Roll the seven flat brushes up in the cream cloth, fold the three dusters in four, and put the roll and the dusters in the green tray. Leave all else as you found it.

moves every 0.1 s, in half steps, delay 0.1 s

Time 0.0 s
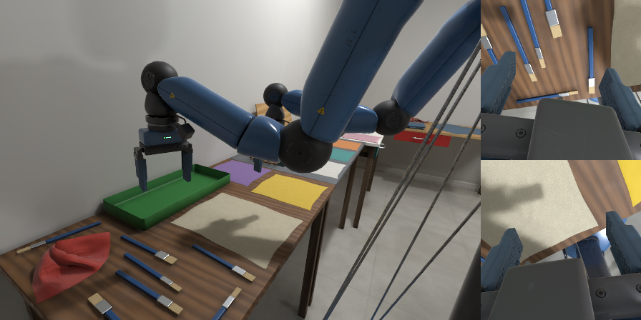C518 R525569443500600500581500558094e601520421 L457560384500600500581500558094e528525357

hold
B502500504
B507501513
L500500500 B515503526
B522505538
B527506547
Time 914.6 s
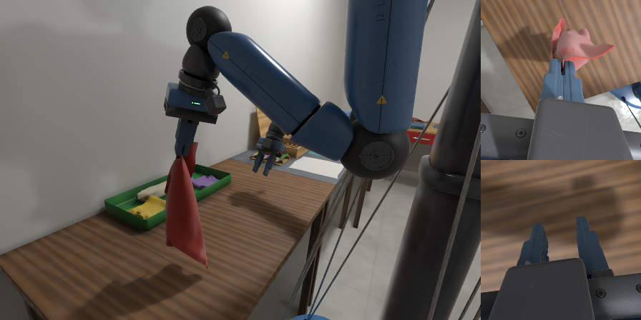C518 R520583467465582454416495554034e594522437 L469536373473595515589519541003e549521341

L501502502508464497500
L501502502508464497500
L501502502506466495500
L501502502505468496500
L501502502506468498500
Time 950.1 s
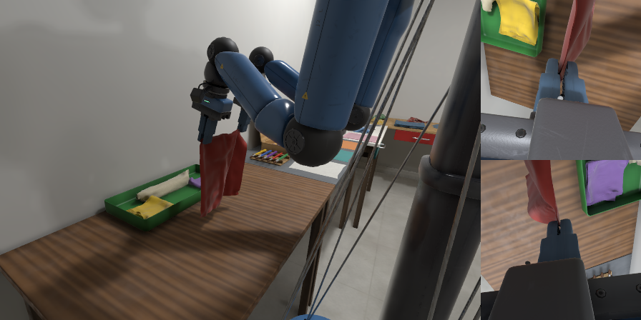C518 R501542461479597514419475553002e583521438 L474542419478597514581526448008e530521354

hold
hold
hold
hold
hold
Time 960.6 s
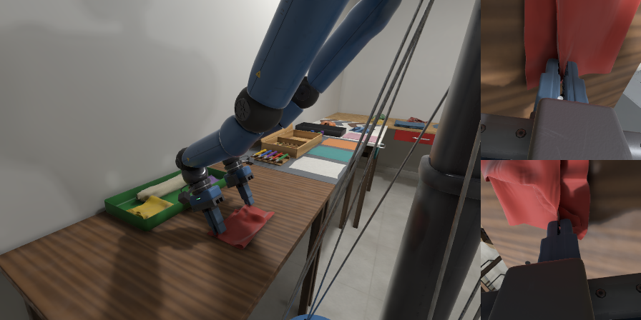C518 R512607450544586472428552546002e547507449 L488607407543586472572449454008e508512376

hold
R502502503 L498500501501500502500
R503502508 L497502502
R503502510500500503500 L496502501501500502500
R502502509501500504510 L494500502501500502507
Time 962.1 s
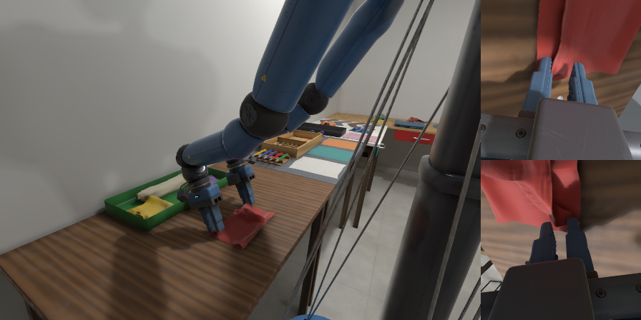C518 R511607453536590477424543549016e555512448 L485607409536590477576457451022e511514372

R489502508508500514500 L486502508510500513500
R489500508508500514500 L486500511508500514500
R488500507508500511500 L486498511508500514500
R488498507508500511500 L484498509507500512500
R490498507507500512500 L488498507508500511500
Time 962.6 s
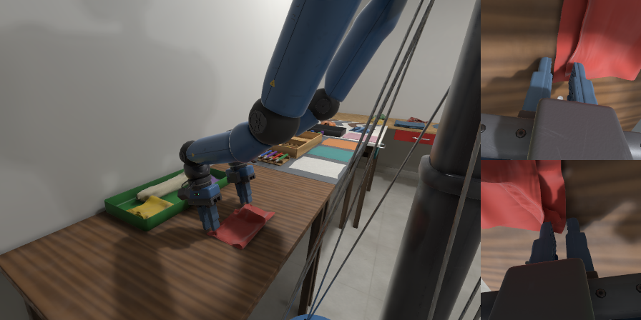C518 R508607455525596484420529552016e562515445 L481607412524596485581471448022e515516368

R492494506507500512507 L490494507508500511504
R494488502507500510500 L495488504506500511500
R499480498506500508513 L498480501504500509508
R504472495503500508500 L505472496505500506500
R504466492503500508507 L506468495505500506512
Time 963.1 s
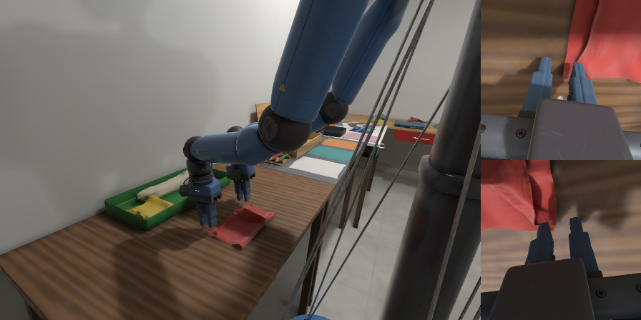C518 R506604456514599491417517553029e571518442 L478604413514599491583483447030e522519362

R506472491506500508500 L506472495506500508500
R506480491505500506506 L510480493503500508506
R510490487504500505500 L514490492502500506500
R512496483504500505506 L517496490504500505506
R520500480504500505500 L524500485504500505500
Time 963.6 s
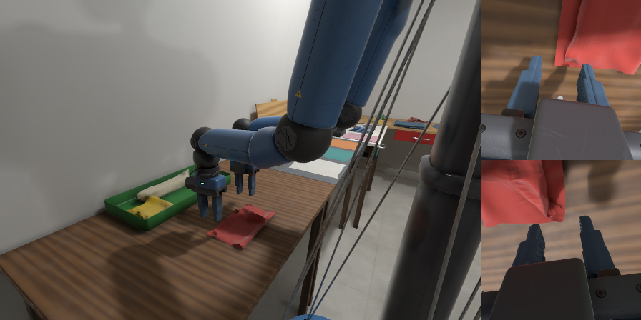C518 R508598453508600495416510554041e578520440 L481598412508600495584490446041e527521356

R525500474502500506507 L530500480504500505507
R528500471502500506500 L533500478504500505500
R528500471504500505506 L534500479504500505506
R527500472504500505500 L533500480504500505500
R523500478504500505506 L527500482504500505506
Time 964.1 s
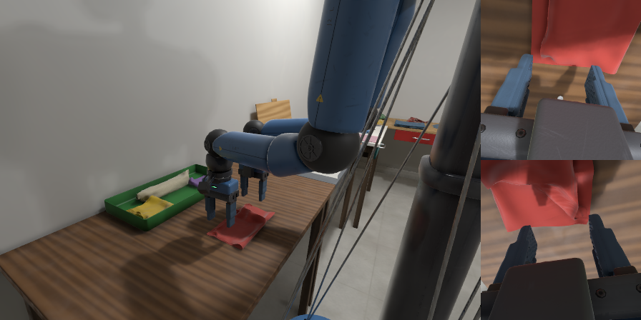C518 R515598446503600498416503554060e592522436 L490598406503600499584497446060e537522345

R516500485 L520500487502500503500
R510500490500500503500 L514500492502500503500
hold
R502500499 L502500499
hold
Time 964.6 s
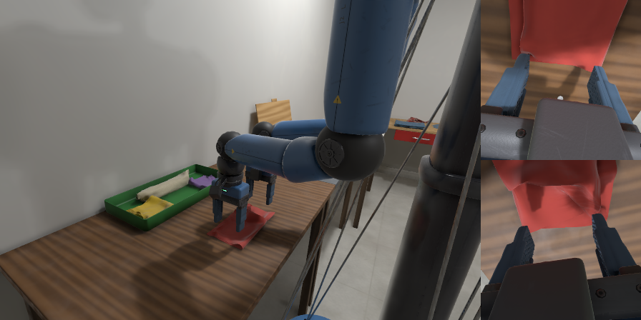C518 R518598442500600499416500554066e596522436 L494598403500600501584501446066e540521340

hold
R502502496501500502490 L500504500
R504506492503500500480 L501508502
R506510488 L503512500
R508514487500500500470 L503516500
R507516490 L502520503
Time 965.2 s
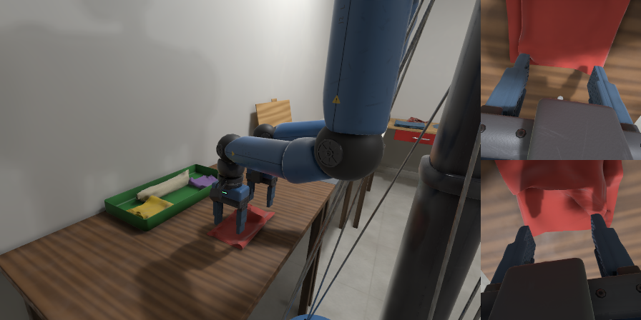C518 R519600441500600501416500554056e596522436 L494600403500600501584500446066e540522341

R506518491 L502522503497500500500
R505520494 L504522502
R505522496 L504524502
R503524498 L503522500
R502522499 L503518500
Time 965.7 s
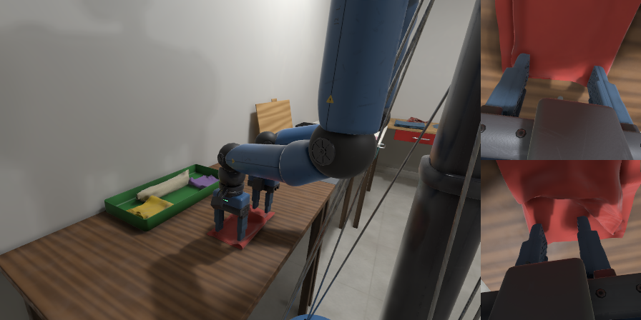C518 R521606439500600500416500554036e596522436 L495607404500600499584499446066e538522343

R502518499 L501512502
R500514500 L500508500
hold
hold
hold
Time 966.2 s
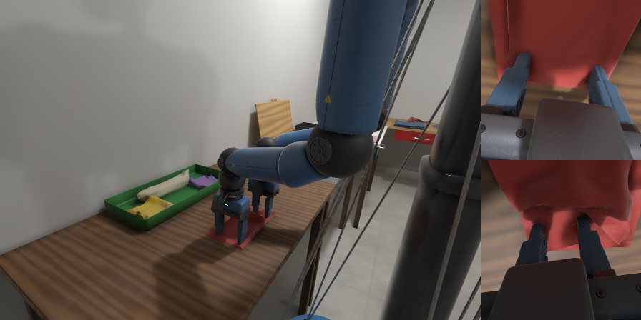C518 R521609439500600500416500554036e595522436 L495609404500600499584500446066e538522344

R502502499 L502502499
R502506499 L502504499
R500506500
R500504500
R500506500 L500502500
R500504500
hold
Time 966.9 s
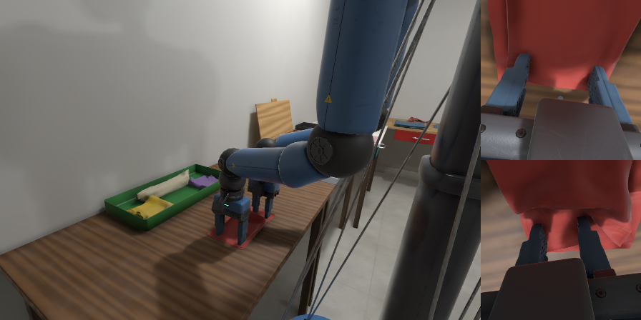C518 R521610439500600500416500554036e595522436 L495610404500600499584500446066e538522344

R501504502500498500500 L500502500
R504504505
R505502506500498500500
R507502510500496500500 L500502500
R507504512500496500500
R507504512500496500500
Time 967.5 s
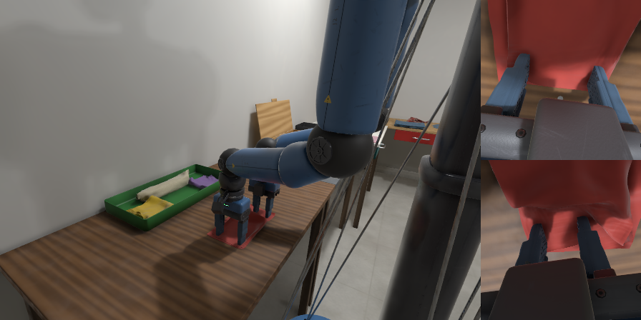C518 R522610440500600500414500551036e596522436 L495610404500600499584500446066e538522344

R510504513500496500500
R510504513500496500500
R510504513500496500500
R510504513500496500500
R508506511
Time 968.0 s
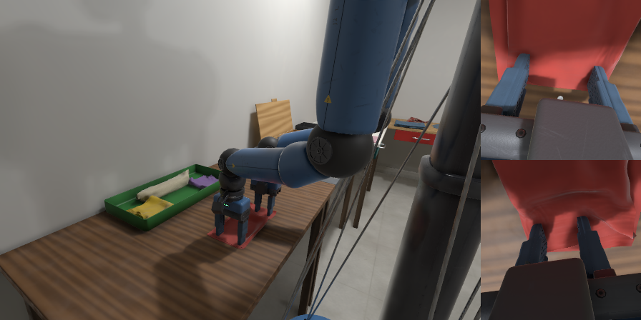C518 R524610443500600500412500548036e598522436 L495610404500600499584500446066e538522344

R506506508500498500500
R506504505502496499500
R506504505
hold
R502504503500500500500
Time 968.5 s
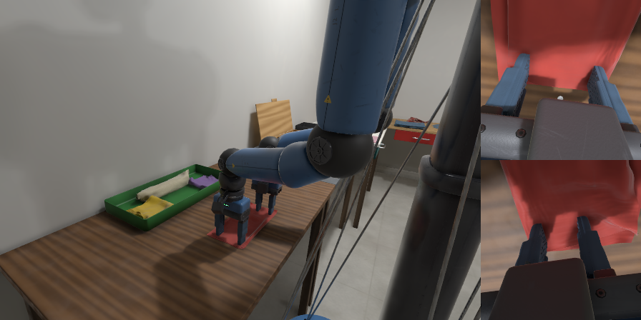C518 R524610445500600500411500546036e598522436 L495610404500600499584500446066e538522344

hold
hold
R503496500 L500496500502498499497
R503484500500502500503 L499488498503496498495
R500472500 L498478497505494496500
R498464497500502500504 L498470497506492498492
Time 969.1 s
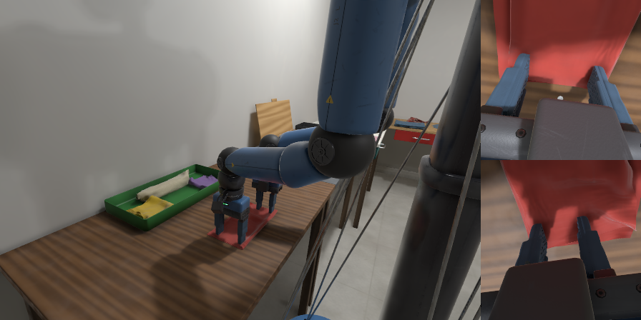C518 R524607445500600500412500547036e600522436 L495607404502600502586499449061e539522342

R498468494 L499470496506492498500
R498474494499500498508 L498476494506492495500
R494484492499502498500 L495482494507486492500
R490490490498502501505 L493486490509482488500
R486494485498502501500 L492488486508478487500
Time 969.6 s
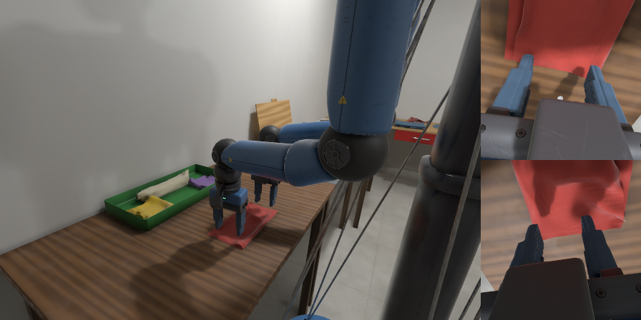C518 R523601443500600500413500549049e600522436 L494601403506600508590498457058e541521340

R486496481498502501504 L491490482508476487497
R484496475498502501500 L487490480509476486500
R481496472497502502505 L486490478511476484500
R477496470497502502500 L485490476509476486500
R476496468497502502504 L485492476508474484500
